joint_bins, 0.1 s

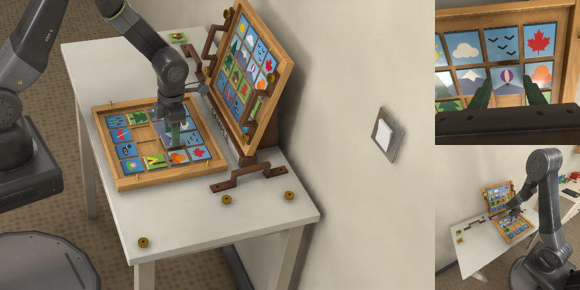R joints 9 40 102 -4 36 6, 475 -143 864, 3 -5 -100, -20 -98 4, 53. Torso joints 455. Base. Camera -175 -1270 2019, 43 60 -67, 85 -52 8

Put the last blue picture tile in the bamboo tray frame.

128 129 130 128 124 128 100 128 128 128 128
